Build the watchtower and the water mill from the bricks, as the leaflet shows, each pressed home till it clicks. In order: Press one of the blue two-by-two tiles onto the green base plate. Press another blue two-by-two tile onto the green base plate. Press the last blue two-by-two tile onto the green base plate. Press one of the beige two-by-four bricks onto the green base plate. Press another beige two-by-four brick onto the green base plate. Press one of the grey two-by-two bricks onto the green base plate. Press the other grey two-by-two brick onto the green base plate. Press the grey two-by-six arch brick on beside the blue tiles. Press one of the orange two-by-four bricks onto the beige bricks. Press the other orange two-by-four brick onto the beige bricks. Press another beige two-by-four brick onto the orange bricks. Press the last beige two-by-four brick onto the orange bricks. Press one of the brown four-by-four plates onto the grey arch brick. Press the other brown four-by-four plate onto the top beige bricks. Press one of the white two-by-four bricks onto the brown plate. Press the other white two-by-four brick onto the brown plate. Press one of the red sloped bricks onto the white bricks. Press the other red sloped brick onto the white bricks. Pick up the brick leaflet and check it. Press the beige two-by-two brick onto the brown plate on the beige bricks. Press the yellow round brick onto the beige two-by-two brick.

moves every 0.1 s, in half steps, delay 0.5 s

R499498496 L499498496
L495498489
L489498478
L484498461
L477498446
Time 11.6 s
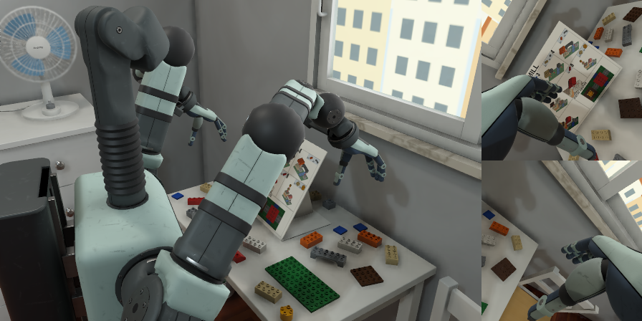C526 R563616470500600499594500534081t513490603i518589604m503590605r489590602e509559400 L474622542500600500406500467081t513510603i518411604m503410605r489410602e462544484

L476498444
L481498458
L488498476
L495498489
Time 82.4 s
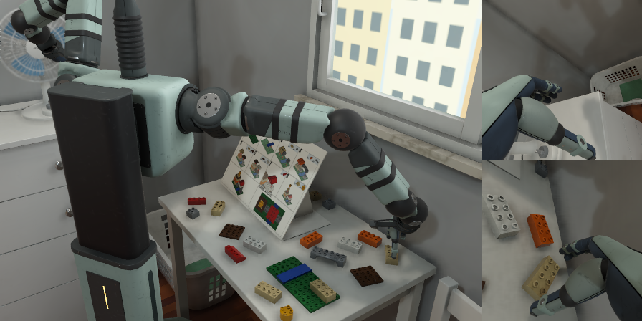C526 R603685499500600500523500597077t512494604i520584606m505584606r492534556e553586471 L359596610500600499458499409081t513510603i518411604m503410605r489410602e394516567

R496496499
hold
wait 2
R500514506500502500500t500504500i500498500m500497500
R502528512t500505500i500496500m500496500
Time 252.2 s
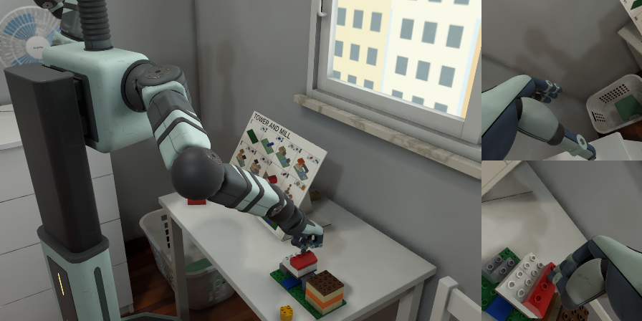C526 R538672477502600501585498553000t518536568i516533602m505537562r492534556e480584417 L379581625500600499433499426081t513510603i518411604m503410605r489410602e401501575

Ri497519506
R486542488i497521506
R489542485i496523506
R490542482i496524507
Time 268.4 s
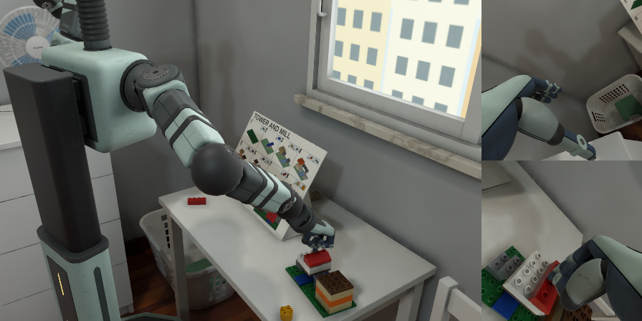C526 R545673478502600501592498540000t518536568i516533602m505537562r492534556e488585421 L378581625500600499433500426081t513510603i518411604m503410605r489410602e401501575

R494538481i496522505
R496538480i496523505
Ri496524505
Ri496525506
Ri496526506
R496534480i496527506
R495504483i496528506e485500492
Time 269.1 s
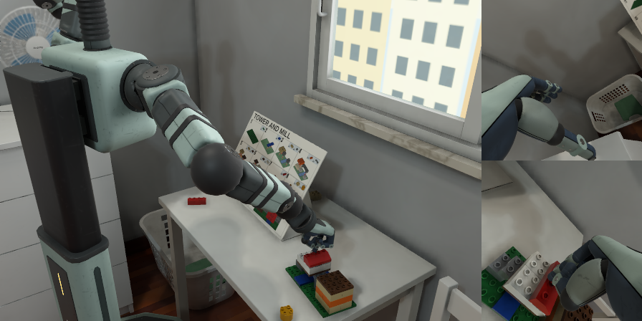C526 R546673479502600501592498540000t518536568i516533602m505537562r492534556e489585421 L378581625500600499433500426081t513510603i518411604m503410605r489410602e401501574

R493476485
R500474494i496523502
Ri499507500
Ri501489498
R494496502i502484497
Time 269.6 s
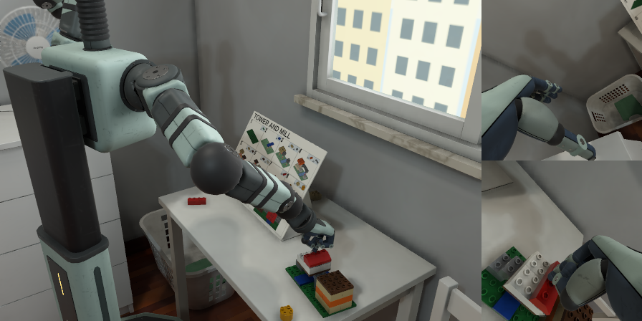C526 R545673478501600501592499540000t518536568i515536603m505537562r492534556e487584420 L379581625500600499433500426081t513510603i518411604m503410605r489410602e401501574

Ri502487497
Ri501494498
R507502496500502500500
R521506493502506499500i500501500
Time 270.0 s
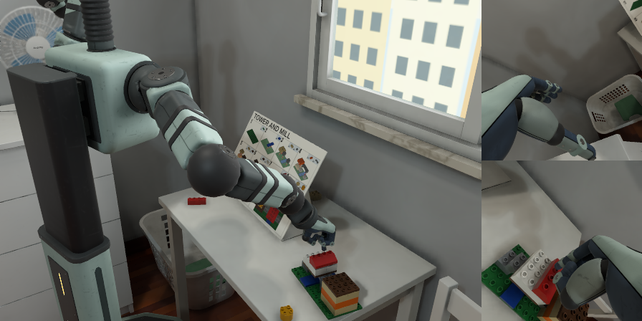C526 R545670476500600499592500540000t518537567i512557608m505537562r492534556e485583419 L380581624500600499433499426081t513510603i518411604m503410605r489410602e401501574

R521512493502506499500i500501500
R511518496
R502518499i500501500
R497516499i500501500
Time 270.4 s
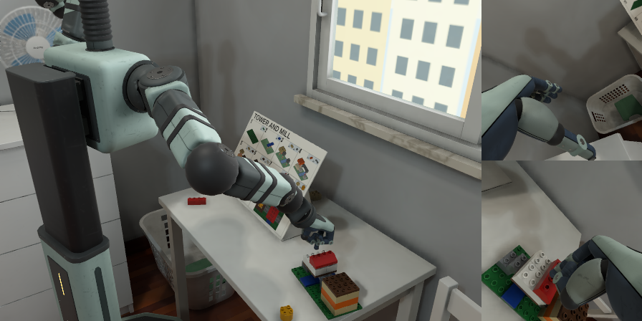C526 R545670476500600499592500540000t518537567i515539604m505537562r492534556e486583419 L380581625500600499433499426081t513510603i518411604m503410605r489410602e401501574

R495514497
R495514497498500501500i499504501
Ri499505502
hold
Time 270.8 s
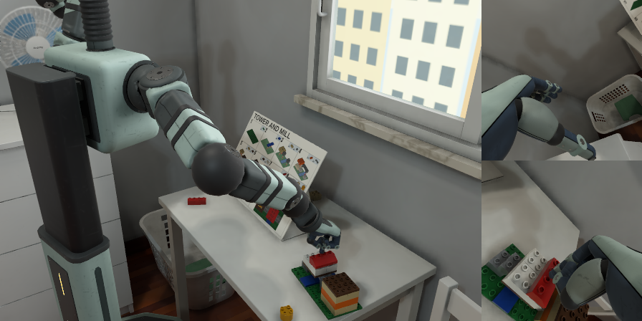C526 R549673475500600500593500537000t518537567i515537603m505537562r492534556e488584420 L380581625500600499433499426081t513510603i518411604m503410605r489410602e401501574

Ri499506502
R492518496
R492524496i499508503
R492526496i498508503
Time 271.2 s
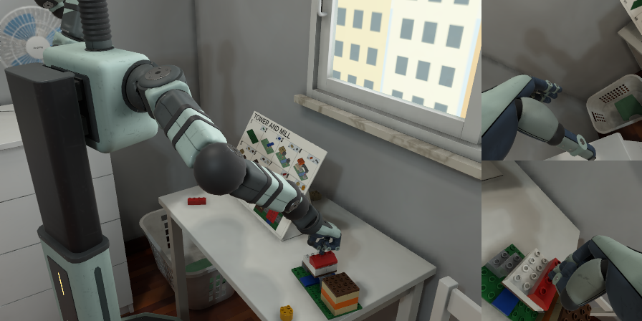C526 R549673476501600500593499537000t518536568i515535603m505537562r492534556e489584421 L379581625500600499433499426081t513510603i518411604m503410605r489410602e401501574

R492526496i498510503
Ri498511504
Ri498512504
Ri498513504
R490530495i497515505
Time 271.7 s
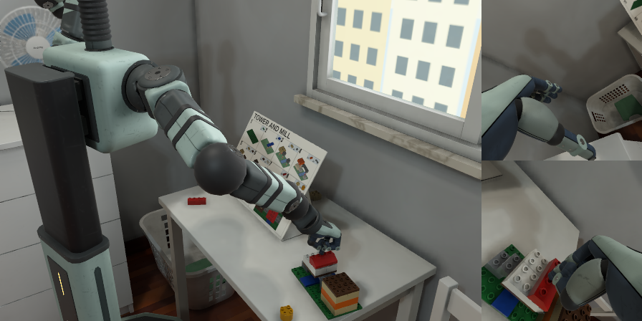C526 R549673476502600500593498536000t518536568i516534602m505537562r492534556e489584421 L379581625500600499433500426081t513510603i518411604m503410605r489410602e401501574

R491536497i497516505
R490540495i497517505
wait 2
Ri496521506
R490538488i496523506
